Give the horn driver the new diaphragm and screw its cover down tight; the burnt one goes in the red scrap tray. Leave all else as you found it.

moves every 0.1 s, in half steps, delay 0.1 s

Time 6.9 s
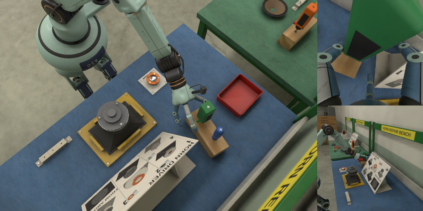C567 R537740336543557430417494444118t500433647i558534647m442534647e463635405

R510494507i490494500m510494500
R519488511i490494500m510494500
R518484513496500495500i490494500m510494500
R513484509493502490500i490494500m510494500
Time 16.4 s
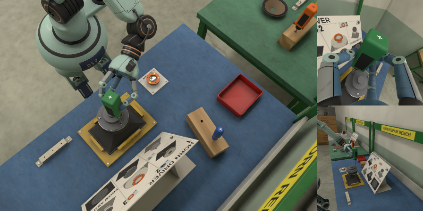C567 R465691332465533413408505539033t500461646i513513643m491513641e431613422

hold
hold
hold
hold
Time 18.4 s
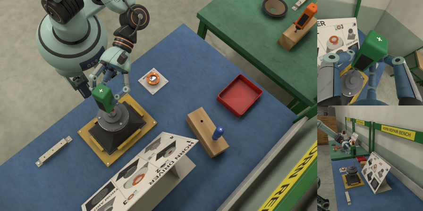C567 R457682334464534413408502539032t500461646i511514642m490513642e421610428

R447502516
R452508515
R463514510i491485492
R479520505
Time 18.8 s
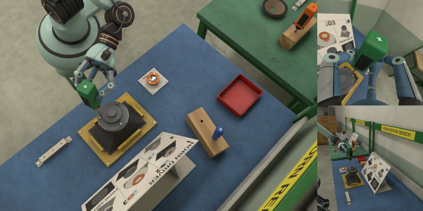C567 R447684336464534413408502539032t500461646i511514642m490513642e415609433

R493522502
R500514500
R500506500
hold
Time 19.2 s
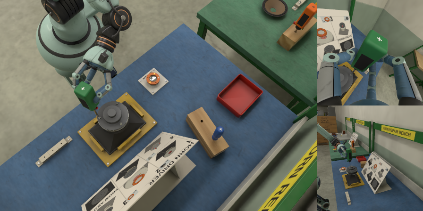C567 R446687336464534413408502539032t500461646i511514642m490513642e416609432

hold
hold
Ri492484492
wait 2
R502504504
R504508505
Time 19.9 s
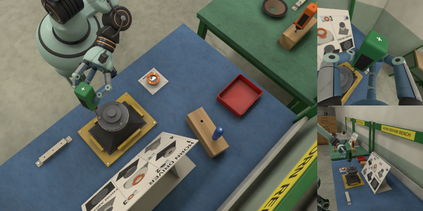C567 R446687336464534413408502539032t500461646i511514642m490513642e416609431

R502510504
R500510500
R500510500
R500510500
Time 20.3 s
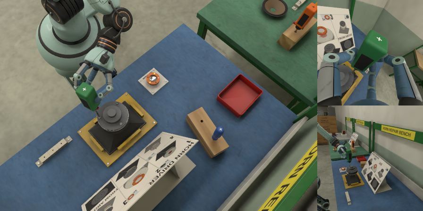C567 R446690337464534413408502539032t500461646i511514642m490513642e418609430

R500512500
R500512500
R500512500
Ri487486491m509487492
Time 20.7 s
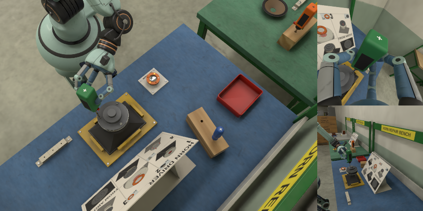C567 R446691337464533413408503539032t500461646i512513642m491513641e419609429

hold
hold
hold
hold
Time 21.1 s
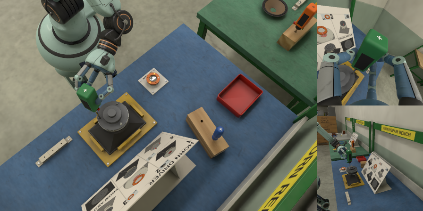C567 R446691337464533413408503539032t500461646i512513642m492513641e419610429

hold
hold
R497510500
R497512500
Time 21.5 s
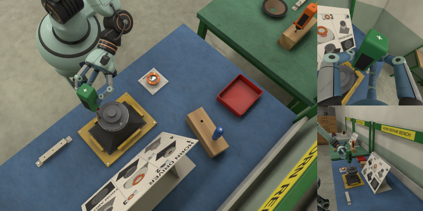C567 R446691337464533413408504539032t500461646i512513642m492513641e419609429

hold
hold
hold
R498512499
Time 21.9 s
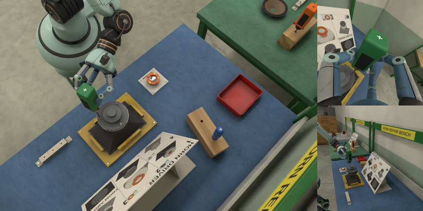C567 R446691337464533412408504539032t500461646i512513642m492513641e419609429

R498510499
hold
hold
hold
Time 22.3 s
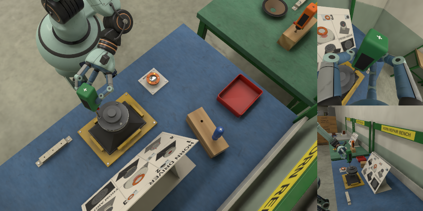C567 R446691337464533412408504539032t500461646i512513642m492513641e419609430

R498512499
hold
hold
hold
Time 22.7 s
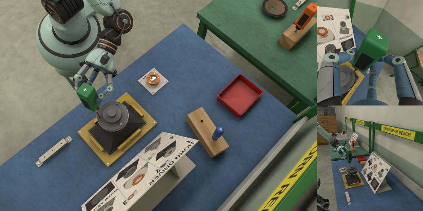C567 R447691337464533412408504539032t500461646i512513642m493513641e419609430

R498514499
hold
hold
hold
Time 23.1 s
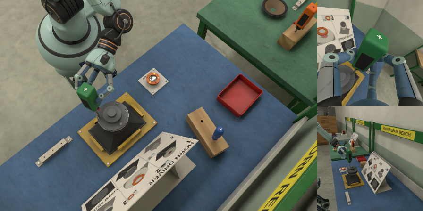C567 R447691337465532412408505539032t500461646i511513642m493513640e419609430

R497514498
hold
hold
hold
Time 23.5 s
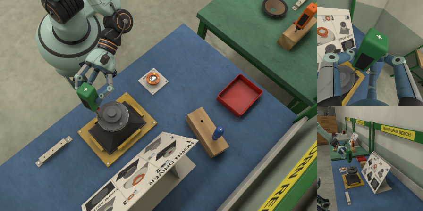C567 R447691337465532412408505539031t500461646i511513642m493513640e419609430

hold
hold
hold
hold
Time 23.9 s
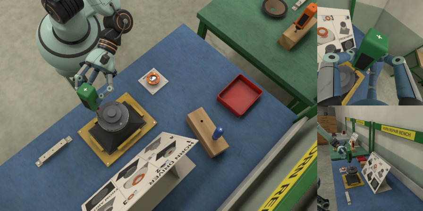C567 R447691337465532412408505539031t500461646i511513642m493513640e419609430

hold
hold
R497512500
hold
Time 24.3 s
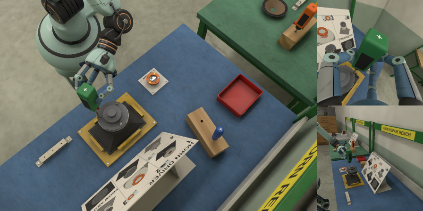C567 R447691337465532412408505539031t500461646i511513642m493513640e419609430

R497512498
hold
hold
hold
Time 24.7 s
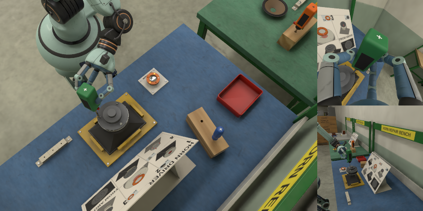C567 R447691337465533412408504539031t500461646i511513642m493513640e419609430

hold
hold
R497504500
R497492500
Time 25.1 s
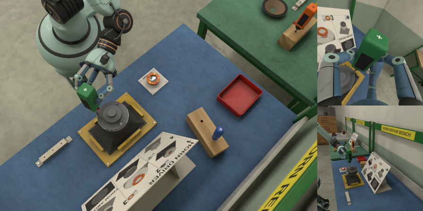C567 R447691337465533412408504539031t500461646i511513642m493513641e418609430

R498476499
R500462500
R509464511
R520474520500500500500
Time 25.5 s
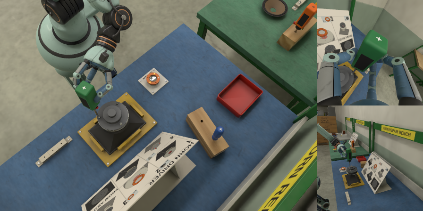C567 R447685337464534413408502539031t500461646i509514642m491514641e414609433

R532484528
R537494534501500498500
R539500538500500497500
R539502538500500497500
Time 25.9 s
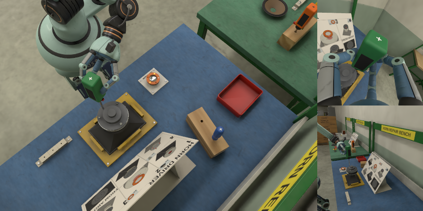C567 R454682344464534413408503539031t500461646i509514642m491514641e414609432

R535508533
R528514526
R517520515
R506522505
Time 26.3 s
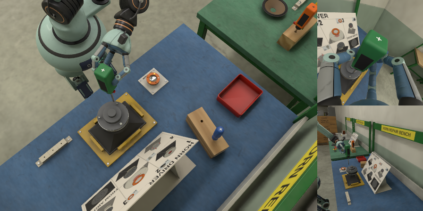C567 R460685351465535413408504539031t500461646i509514642m491514641e419609430

R499516502
hold
R500500500500500497500
hold
